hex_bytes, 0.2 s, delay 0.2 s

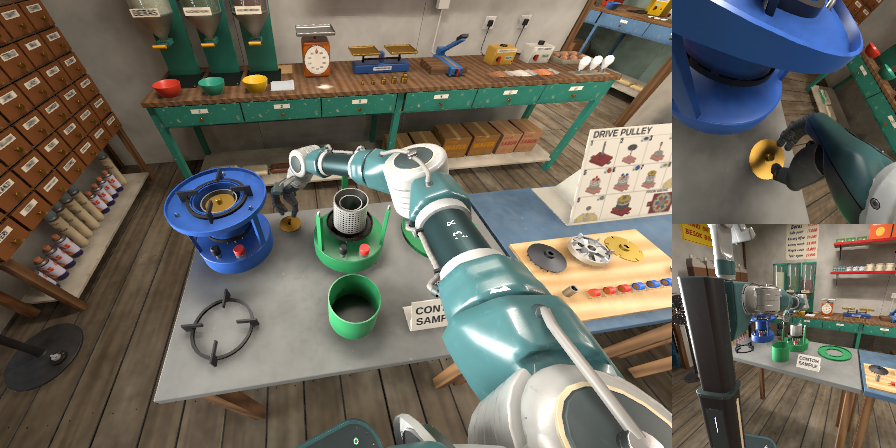R -152 581 570, 9 99 -10, -85 13 51, 27, tips 16 27 124, 23 68 125, 6 70 125, -10 40 65, -21 39 59. Base. Head -23 48. Camera 640, 0 75 67, 100 0 0

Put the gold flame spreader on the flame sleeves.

7F5815883800800800BDD7F377C82280E83B80E8018278148027FD818800800800800800800800800
